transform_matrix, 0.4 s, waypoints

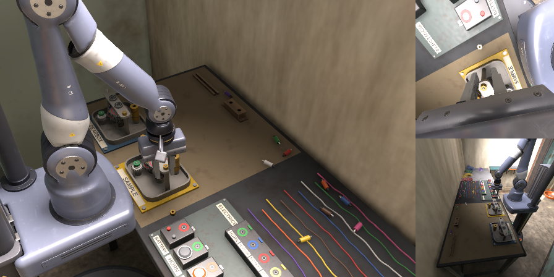R 271 -44 135, 0 1 -100, -98 18 0, 27. Base. Camera -48 -752 939, 40 63 -67, 85 -53 1
matrix: -0.183 -0.983 0.005 0.271 -0.983 0.183 0.006 -0.044 -0.006 -0.004 -1.000 0.135; gripper: 0.027
base: 0.000 0.000 0.000

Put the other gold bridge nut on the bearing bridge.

matrix: 0.026 -1.000 0.003 0.269 -1.000 -0.026 -0.001 -0.078 0.001 -0.003 -1.000 0.082
